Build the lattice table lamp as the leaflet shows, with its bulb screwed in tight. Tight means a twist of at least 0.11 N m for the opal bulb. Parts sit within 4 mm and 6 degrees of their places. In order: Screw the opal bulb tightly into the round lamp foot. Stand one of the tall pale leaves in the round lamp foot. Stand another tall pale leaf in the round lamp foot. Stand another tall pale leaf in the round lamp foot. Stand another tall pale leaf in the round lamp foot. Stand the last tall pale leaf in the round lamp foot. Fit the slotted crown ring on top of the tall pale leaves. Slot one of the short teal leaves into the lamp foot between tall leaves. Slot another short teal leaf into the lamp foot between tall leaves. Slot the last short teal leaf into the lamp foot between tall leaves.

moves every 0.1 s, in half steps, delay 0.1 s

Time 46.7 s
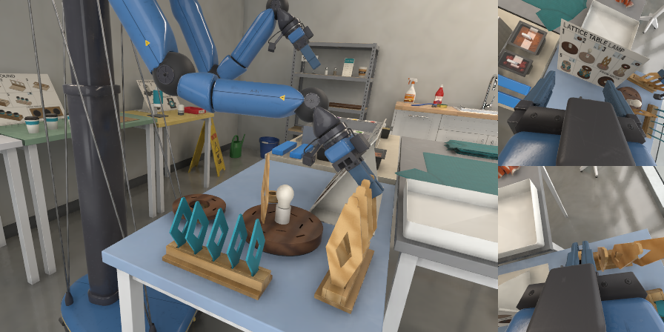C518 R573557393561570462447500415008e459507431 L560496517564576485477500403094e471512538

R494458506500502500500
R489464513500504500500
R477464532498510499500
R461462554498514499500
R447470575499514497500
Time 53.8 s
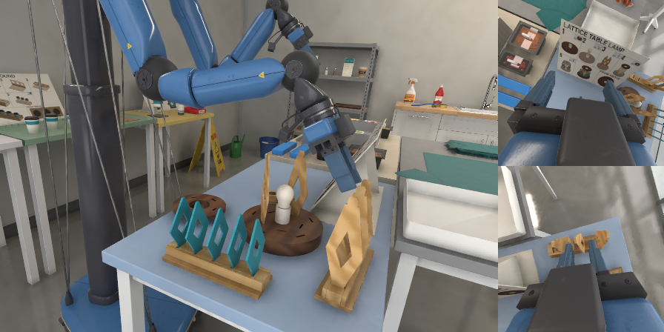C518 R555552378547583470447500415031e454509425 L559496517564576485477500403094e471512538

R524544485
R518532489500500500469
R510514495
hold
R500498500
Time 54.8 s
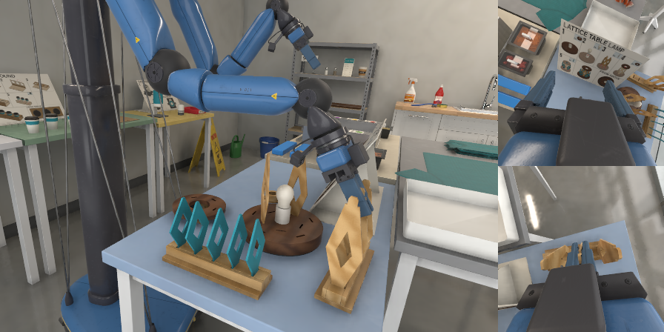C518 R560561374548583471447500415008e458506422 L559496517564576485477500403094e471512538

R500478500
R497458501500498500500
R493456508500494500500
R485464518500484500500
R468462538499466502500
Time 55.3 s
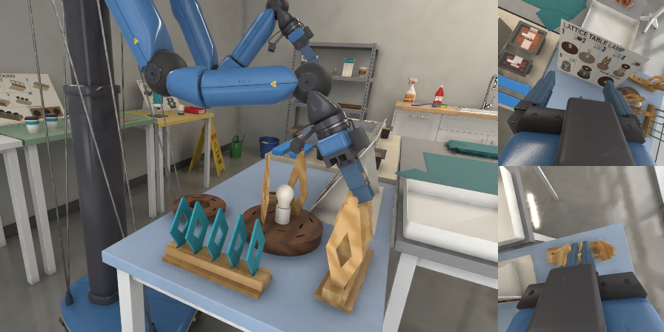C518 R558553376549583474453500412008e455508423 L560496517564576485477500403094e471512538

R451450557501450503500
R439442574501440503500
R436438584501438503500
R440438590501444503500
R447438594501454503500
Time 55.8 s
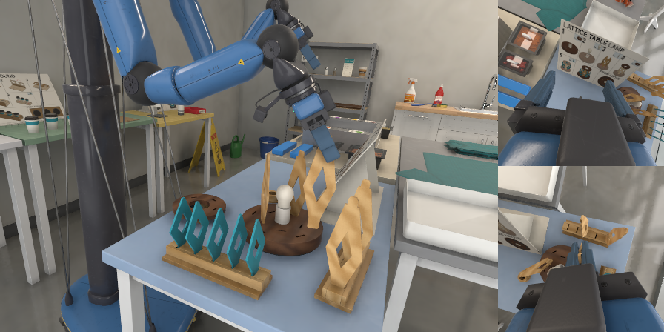C518 R543537397554584501502500400008e442514428 L559496517564576485477500403094e471512538

R456438599501466503500
R464444602501478503500
R469460606502488501500
R471478606500492500500
R468510601501490498500
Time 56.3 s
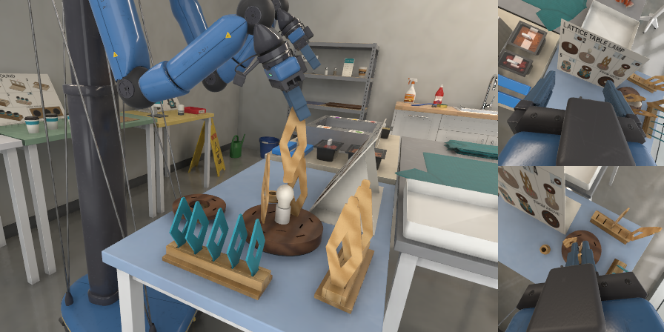C518 R533524425553584511521499402008e436517435 L560496517564576485477500403094e471512538

R467542592503486499500
R469572574503482499500
R474590552501476496500
R486592523501476496500
R497582497503480499500
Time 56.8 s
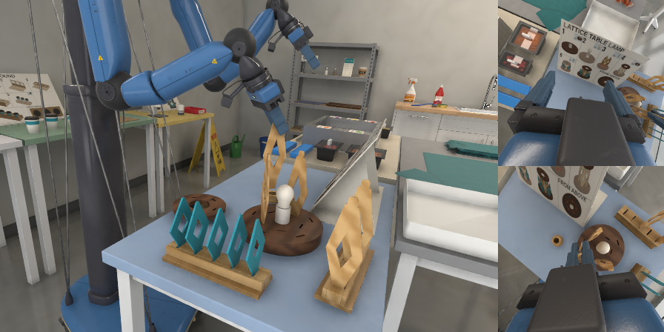C518 R526544442551583521539500408008e421520440 L559496517564576485477500403094e471512538

R506558483502486501500
R508534482500492500500
R506516487
R503506492498498499500
hold
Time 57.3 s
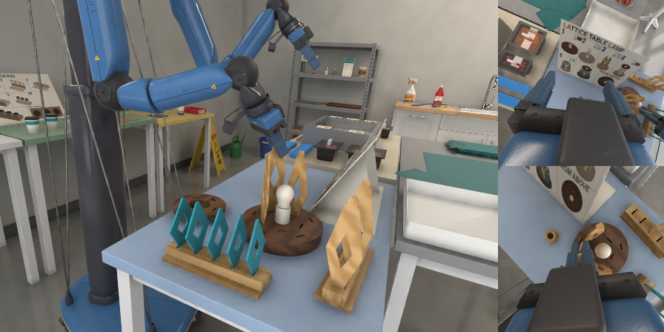C518 R527553438550583526546500411008e421520439 L560496517564576485477500403094e471512538

hold
hold
hold
hold
R499502502
R499504502
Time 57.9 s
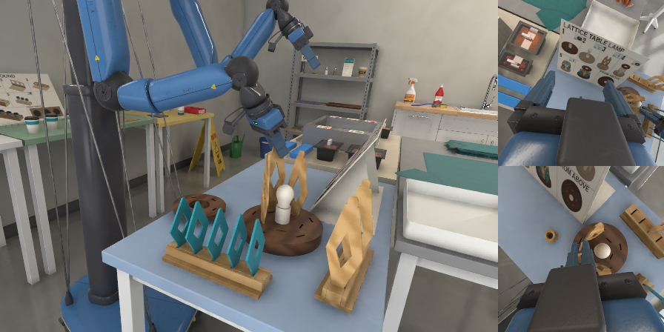C518 R527553438550583526546500411008e421520439 L559496517564576485477500403094e471512538

R499506502
R500508500
R500510500
R500512500
R500512500
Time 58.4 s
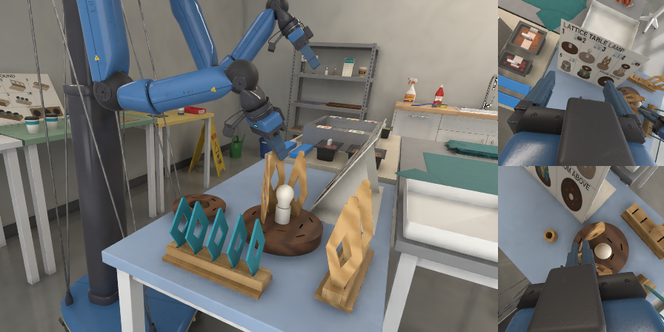C518 R527555438550583526546500411008e421520439 L559496517564576485477500403094e471512538

R500510500
R500510500
R498510499
R498510499
R500510500
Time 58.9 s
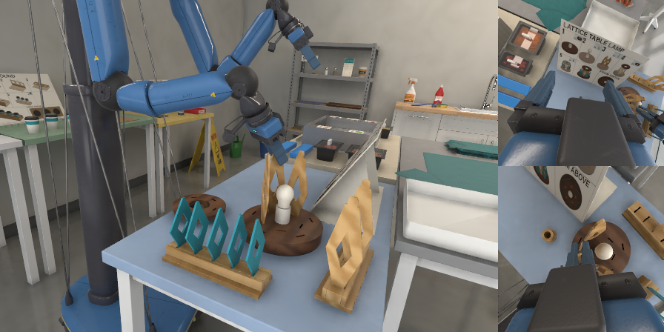C518 R527558438550583526546500411008e420520439 L559496517564576485477500403094e471512538

R499512502
R499510502
R500506500
hold
hold
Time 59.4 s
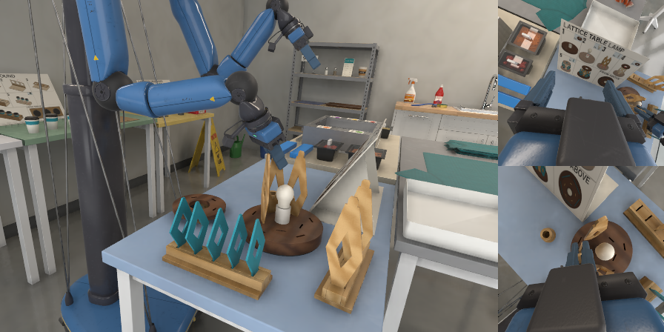C518 R527561439550583526546500411008e420520439 L559496517564576485477500403094e471512538

R500502500500500500510
hold
hold
hold
hold
hold
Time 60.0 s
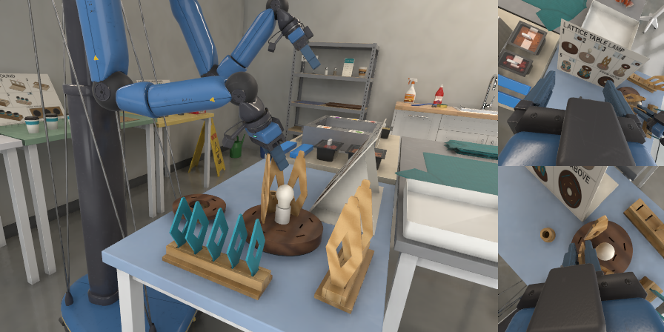C518 R527561438550583526546500411018e420520439 L559496517564576485477500403094e471512538

R492488497
R480468491
R473452485
R472448484
R479452482
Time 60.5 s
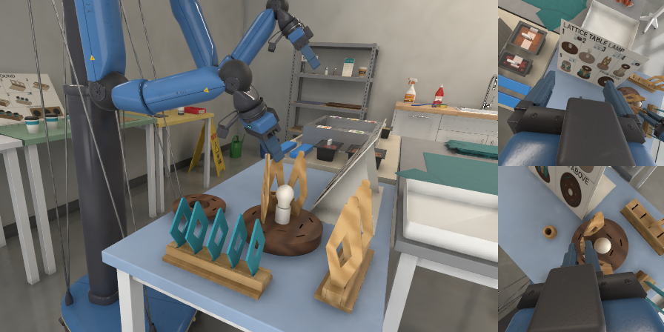C518 R522552436550583525546500411018e417520440 L559496517564576485477500403094e471512538

R491458482
R511458472
R536456457503502499500
R551458435503516497500
R555470411503536492500
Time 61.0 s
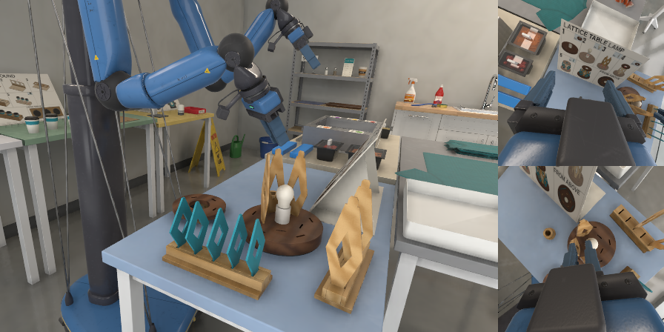C518 R528540425552582524542500409018e426519436 L559496517564576485477500403094e471512538

R550484390502556488512
R536500375503570486500
R527510370501576485500
R524520371499572485500
R526526378496562488500
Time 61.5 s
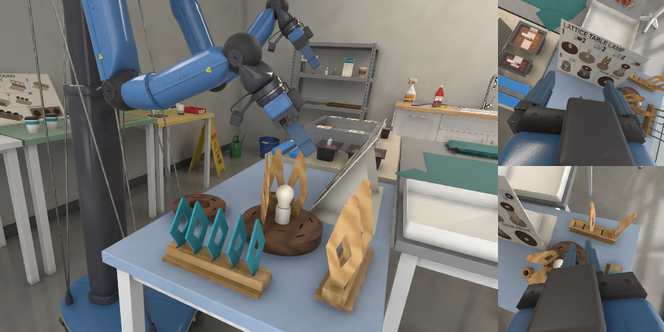C518 R538541392566574488482501402027e430518433 L559496517564576485477500403094e471512538

R530528392495550490500
R528524417496540492500
R521518444497530495500
R513510468497520497500
R505504485497512497500
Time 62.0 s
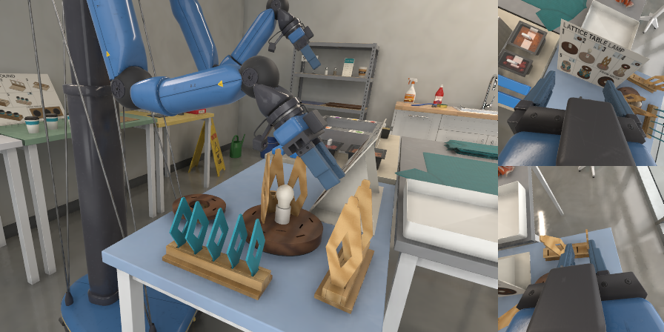C518 R544547372562570465450500413030e437516429 L560496517564576485477500403094e471512538

R500502494498506499500
hold
hold
hold
R513516492
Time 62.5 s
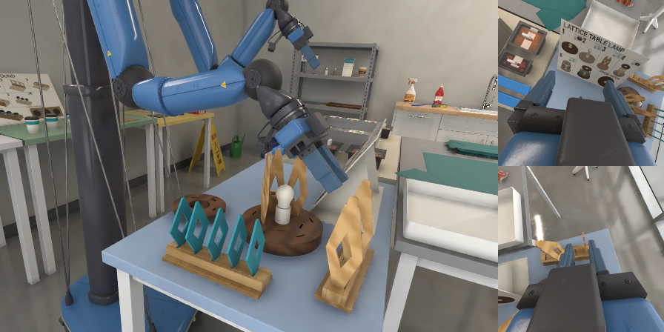C518 R544547371561570462448500415030e437516429 L559496517564576485477500403094e471512538

R527532482501502498500
R537542477
R537544477500500500500
R532536481
R523526487500500500470
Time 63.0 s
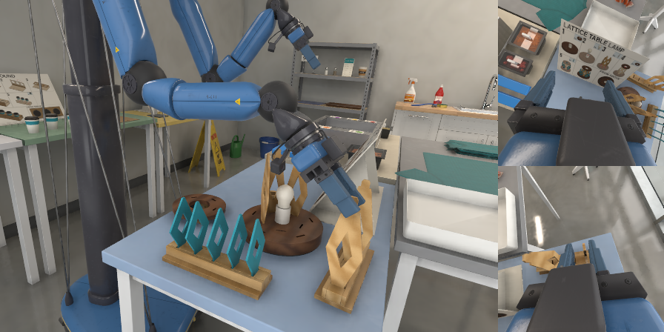C518 R553557365561569462447500415030e446512424 L560496517564576485477500403094e471512538

R511512493
R501502498
R498498499
hold
hold
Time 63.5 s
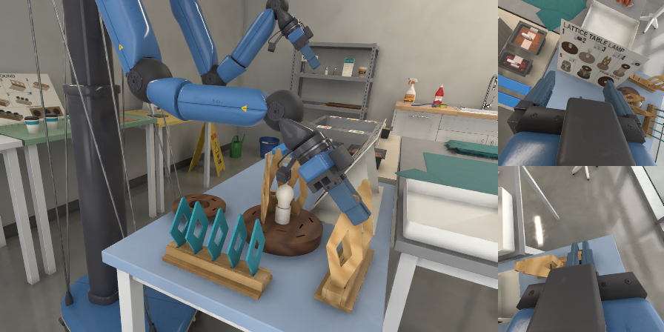C518 R554559364561569462447500415008e448511423 L559496517564576485477500403094e471512538

R500496500
R500478500
R499460502
R499460510500494500500
R495470521500482500500
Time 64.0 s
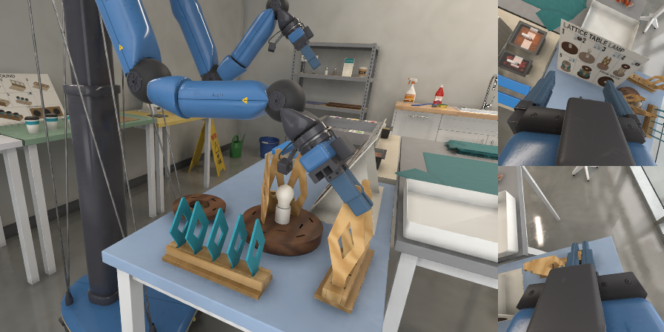C518 R554553365562569463449500414008e447512423 L559496517564576485477500403094e471512538

R488472547498460499500
R481470576499438497500
R474470597499424496500
R468474607501416496500
R468484614501412498500
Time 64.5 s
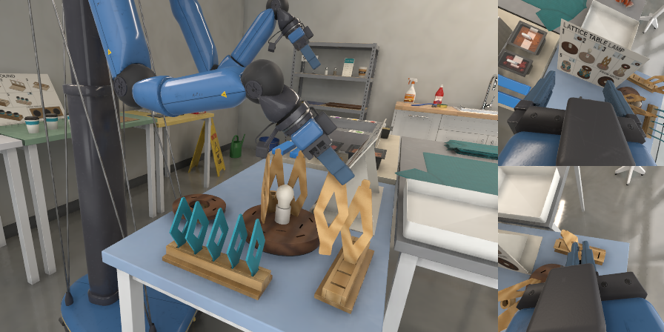C518 R549545386573568503504500400008e438515426 L559496517564576485477500403094e471512538

R470498614501410498500
R482512616502412501500
R491522615501416504500
R496524600499424504500
R497520577499436502500
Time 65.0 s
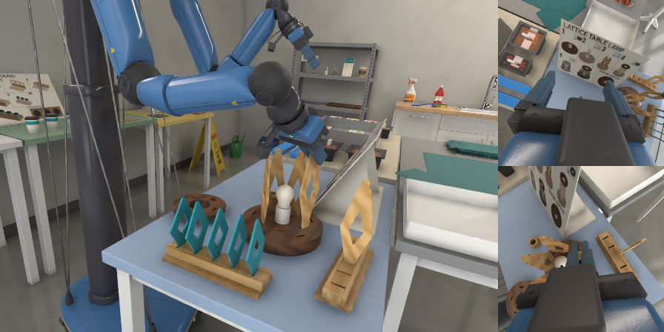C518 R544548416549569553574500432008e445512423 L559496517564576485477500403094e471512538

R496512549499454502500
R496506526499472502500
R496504511500482500500
R496504507500488500500
hold
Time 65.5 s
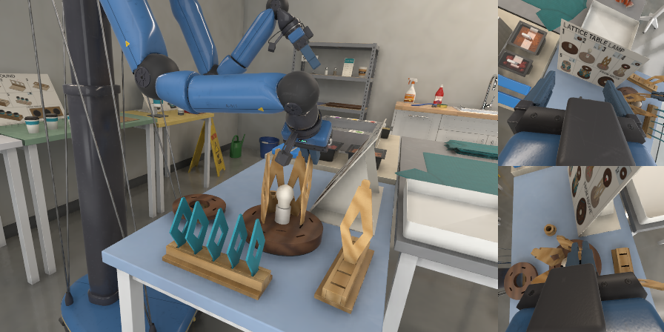C518 R544551424533569565589500455008e453509421 L559496517564576485477500403094e471512538

hold
hold
hold
R500498500
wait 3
R500502500
R501504498
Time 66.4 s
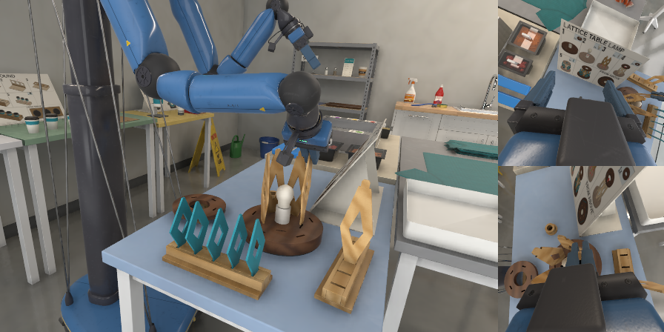C518 R544551424532569565589500455008e453509421 L559496517564576485477500403094e471512538

R501506498
R498508499
R498510499
R498512499
R500512500
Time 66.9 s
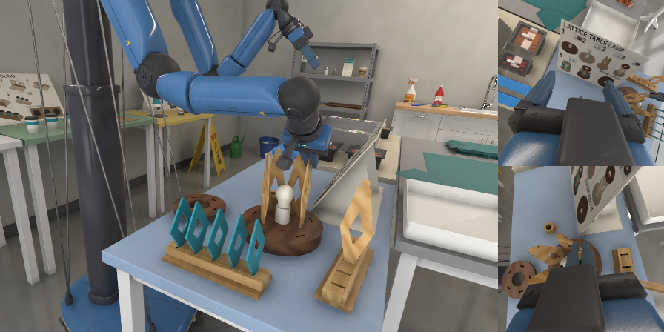C518 R544553423532569565589500455008e453508421 L559496517564576485477500403094e471512538

R500510500
R500510500
R500510500
R499510502
R499510502
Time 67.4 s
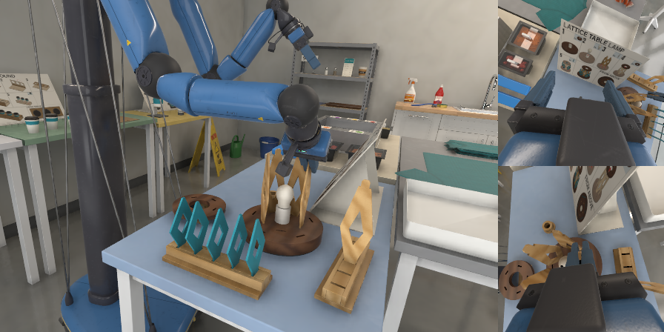C518 R544556424532569565589500455008e453508421 L559496517564576485477500403094e471512538

R498512499
R500510500
R500506500
hold
hold
R500500500498500499510
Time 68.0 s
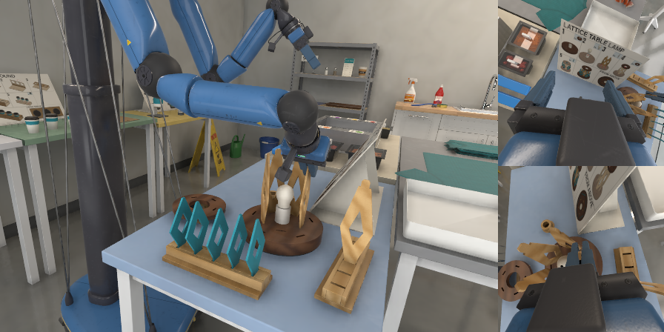C518 R544559424532569565589500455008e454508421 L559496517564576485477500403094e471512538

hold
hold
hold
hold
hold
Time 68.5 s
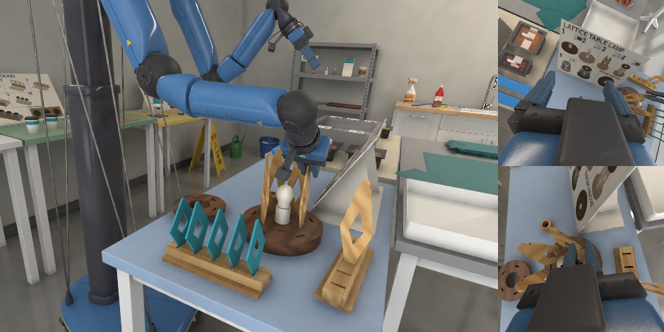C518 R544559424533569564589500455018e453508421 L559496517564576485477500403094e471512538

R496494494
R488478479
R484464467
R481458462502502501500
R487462462501508503500
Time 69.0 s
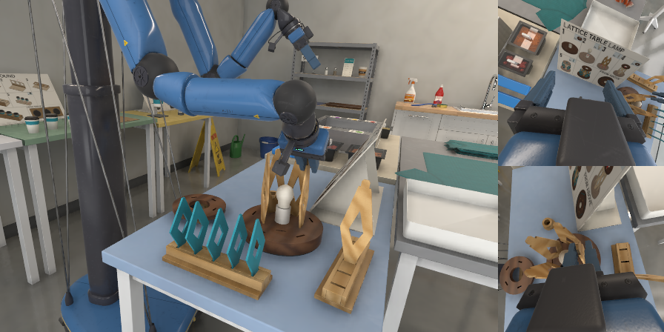C518 R541552417533569564589500454018e452509419 L559496517564576485477500403094e471512538

R499472466499524502500
R508480469497544501500
R517484468497566503500
R524486466497580501500
R524490466497586501500
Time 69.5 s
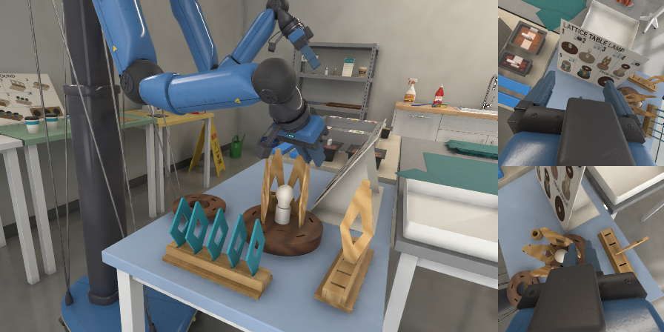C518 R544546408557571541558500418018e442514424 L559496517564576485477500403094e471512538

R524494466500588500513
R527496463501590498500
R532500456499588497500
R539502448497586497500
R540504450497578495500
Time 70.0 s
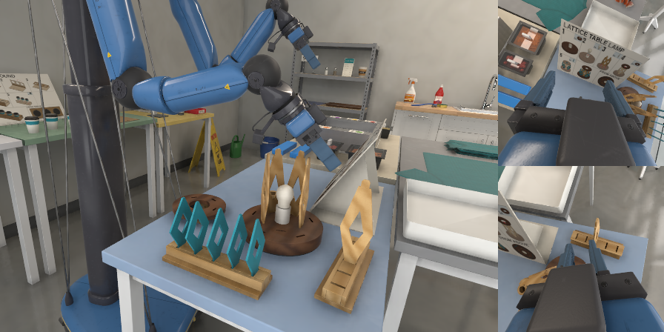C518 R551546396569571485478500402031e437516432 L559496517564576485477500403094e471512538

R529502463499556496500
R515504480499536497500
R508502490498522499500
R502502494500512500500
R501500498500504500500
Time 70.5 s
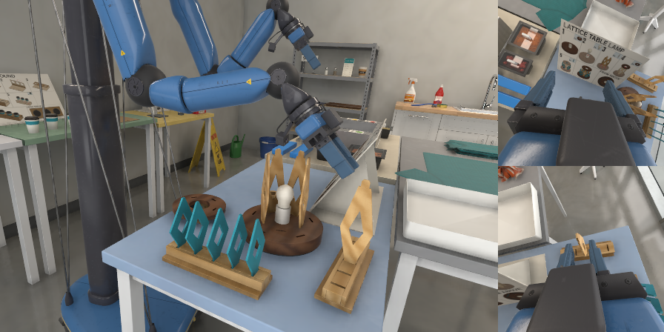C518 R556547390562569463448501415031e443515433 L559496517564576485477500403094e471512538

hold
hold
R514516490499500502500
R529534482
R537542477
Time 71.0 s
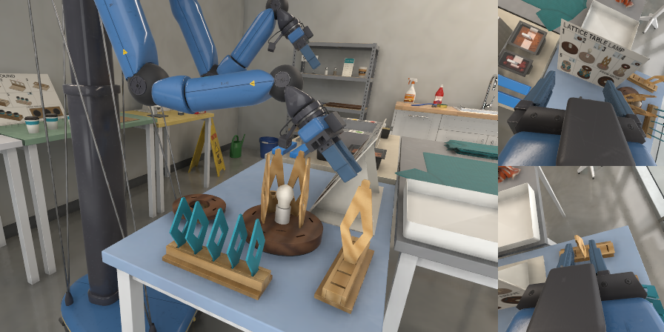C518 R559550388561570462447500415031e446513432 L559496517564576485477500403094e471512538

R537544477
R532536481
R524526485500500500469
R511512491
R501504498
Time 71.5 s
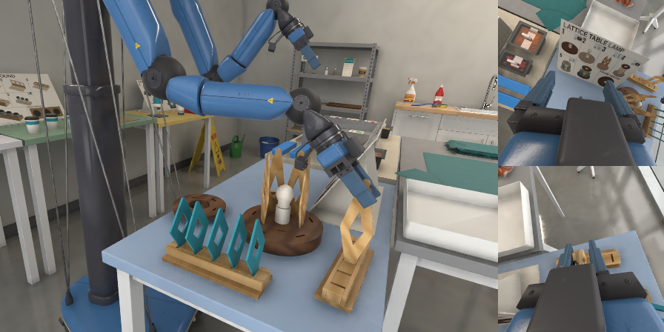C518 R567559383561570462447500415027e455509429 L560496517564576485477500403094e471512538

hold
hold
hold
R500494500
R500476500
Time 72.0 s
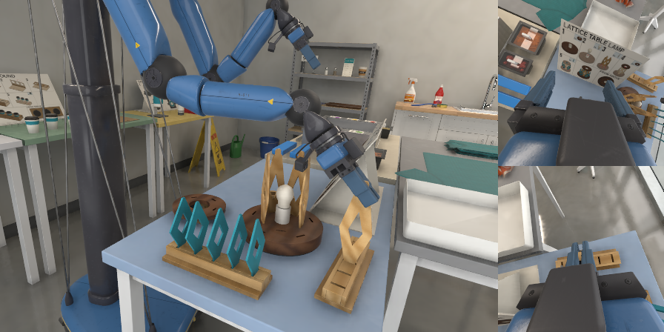C518 R566559383561570462447500415008e455509429 L559496517564576485477500403094e471512538

R499456502
R492454506500496500500
R478460514500490500500
R452462530500482500500
R427462549501474503500
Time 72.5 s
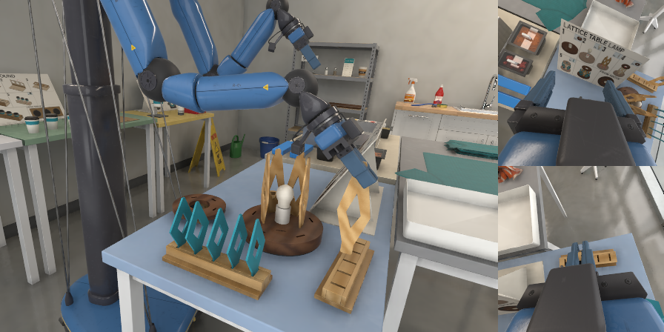C518 R561548387563570467454500411008e448513430 L560496517564576485477500403094e471512538

R408480566501472503500
R404502573500472500500
R410518573501474498500
R425524567501476498500
R451524553501480498500
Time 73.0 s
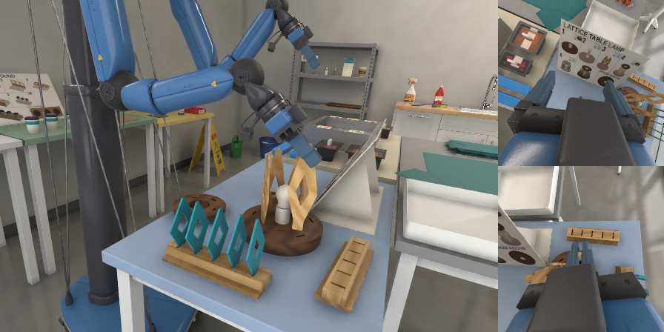C518 R537548406569570484477500403008e421520439 L559496517564576485477500403094e471512538

R471518537501484498500
R485510518
R493506508500496500500
hold
hold
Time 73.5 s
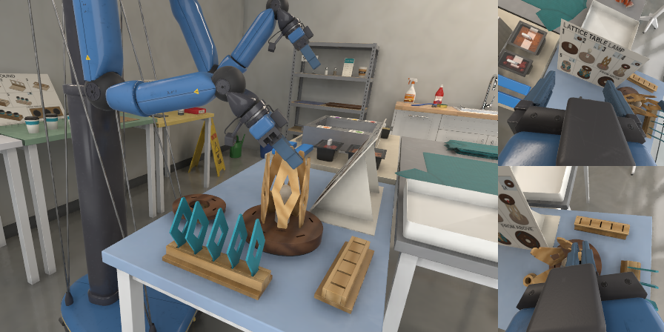C518 R533551411571569489485500401008e415520440 L559496517564576485477500403094e471512538

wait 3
R499502502
R497504501
R497506501
R498508499
R498510499
